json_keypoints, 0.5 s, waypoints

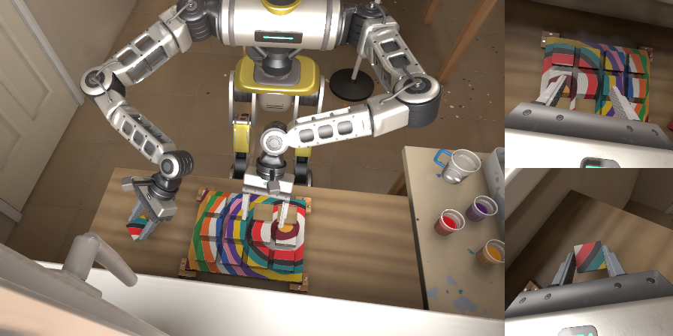R 537 -315 856, 46 -51 -72, -74 -67 0, 49. L 503 -4 892, 53 -8 -85, -14 -99 0, 80. Base. Camera 842 13 1643, -54 -6 -84, -10 100 -2
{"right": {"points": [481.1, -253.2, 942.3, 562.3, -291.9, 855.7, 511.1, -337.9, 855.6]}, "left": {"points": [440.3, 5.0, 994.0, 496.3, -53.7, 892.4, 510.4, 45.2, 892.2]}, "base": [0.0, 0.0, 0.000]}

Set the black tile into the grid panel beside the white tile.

{"right": {"points": [435.1, -156.7, 955.4, 520.9, -174.2, 868.2, 490.4, -224.5, 868.2]}, "left": {"points": [407.2, 133.9, 1012.8, 468.7, 65.2, 921.2, 494.8, 161.7, 920.8]}, "base": [-0.2, -0.1, 0.000]}
